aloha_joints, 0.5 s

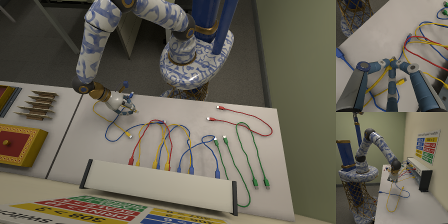R joints 19 42 4 94 19 70 -67, 470 -30 893, -28 44 -85, 77 63 7, 6, tips 0 -14 145, 4 2 144, -13 8 145. Torso joints 526. Base. Camera 629 330 1566, -32 -28 -90, -56 83 -5
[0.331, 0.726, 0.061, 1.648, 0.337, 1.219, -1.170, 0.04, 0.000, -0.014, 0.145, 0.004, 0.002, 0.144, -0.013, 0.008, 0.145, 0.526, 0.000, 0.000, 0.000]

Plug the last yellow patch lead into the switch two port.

[0.186, 0.568, -0.045, 1.438, 0.190, 1.411, -0.793, 0.00, -0.001, 0.000, 0.137, -0.003, -0.003, 0.140, 0.002, -0.006, 0.134, 0.526, 0.000, 0.000, 0.000]
